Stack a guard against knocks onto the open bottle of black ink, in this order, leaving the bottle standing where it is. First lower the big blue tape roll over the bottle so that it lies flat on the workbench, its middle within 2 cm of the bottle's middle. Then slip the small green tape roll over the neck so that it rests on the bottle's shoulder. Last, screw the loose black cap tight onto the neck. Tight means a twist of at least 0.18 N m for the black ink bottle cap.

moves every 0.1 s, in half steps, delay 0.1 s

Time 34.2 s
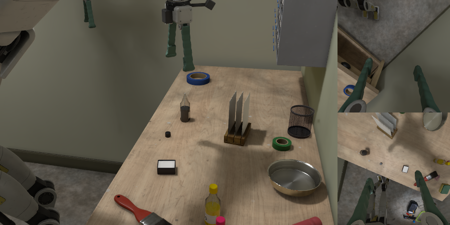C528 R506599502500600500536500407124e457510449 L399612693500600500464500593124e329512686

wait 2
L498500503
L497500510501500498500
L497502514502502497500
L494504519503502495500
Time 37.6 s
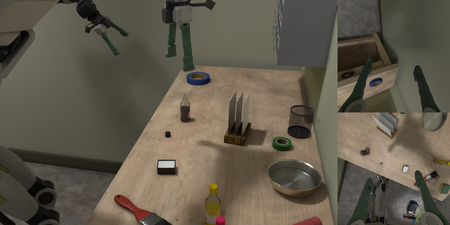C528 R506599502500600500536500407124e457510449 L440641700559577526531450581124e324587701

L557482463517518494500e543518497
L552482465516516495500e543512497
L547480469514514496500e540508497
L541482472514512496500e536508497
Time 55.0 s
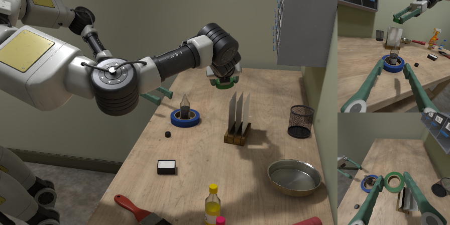C528 R541626535509559580599488497059e470587439 L493660570576519439437499422060e396601667

R419528563492470510500
R418530560494470510500e515490547 L500500500
R424530558498470508500e515492547
R436530549499474506500e511494543
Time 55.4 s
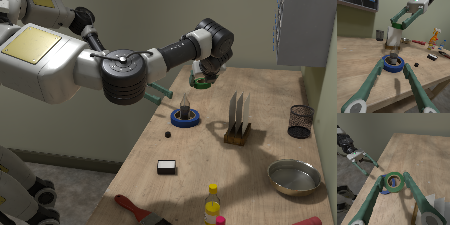C528 R523633549487563577598495521059e474585449 L493660570576519439437499422060e396601667

R446528539501480507500e511492534
R462520527501486507500
R476512519501490503500
R488506509
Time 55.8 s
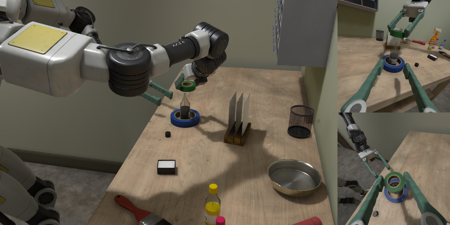C528 R513638557473562574594500534059e475584455 L493660570576519439437499422060e396601667

hold
hold
hold
L507502495
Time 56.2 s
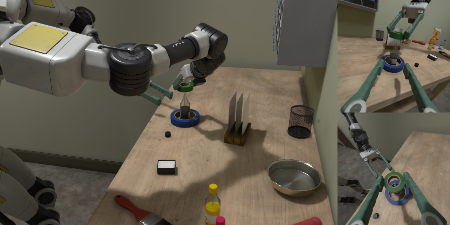C528 R512639558472562574593499535059e475585455 L493660570576519439437499422060e396601667

L516504488
R500500500 L523506479501500498500
L534510471
R498506499499500502500 L544514463
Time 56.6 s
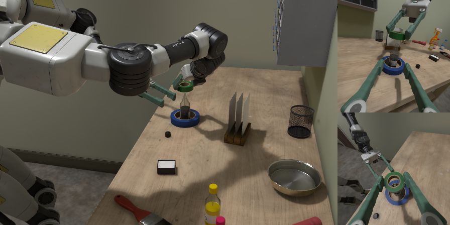C528 R512639558472562574594499535059e475585455 L499661566576519438437500422060e399604662

R498514499 L550514459
R498526499 L552512460
R499536497500498500500 L547512465
R499544497 L533510473
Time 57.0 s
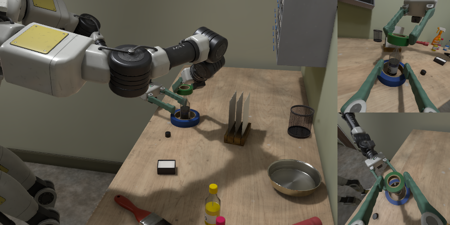C528 R511644557471562573593500536059e475587456 L510664557576519438437500422060e405608650

R498546499 L521504482500498500468
R500538500 L515502490
R500524500 L508502493
R500516500 L504502497
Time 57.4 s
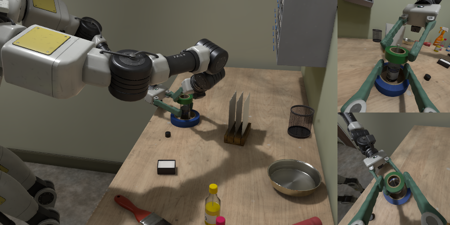C528 R511652557471562573593500536059e474590458 L513665554577519439438500422050e407609645

R500510500500500500525 L501500498
hold
hold
hold
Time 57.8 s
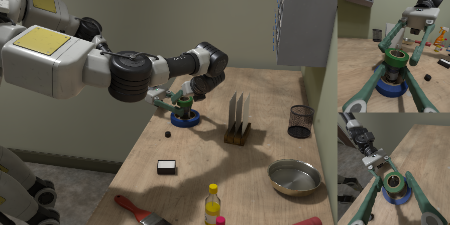C528 R511653557471561573593500536085e474591458 L514665554577519439438500422034e407609645

R500500500
hold
hold
hold
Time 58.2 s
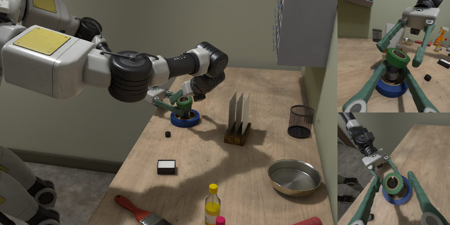C528 R511653557471562573593500536085e474591458 L514665554577519439438500422034e407609645

hold
hold
R500494500
R499484497499500497500
R500468491499494493500
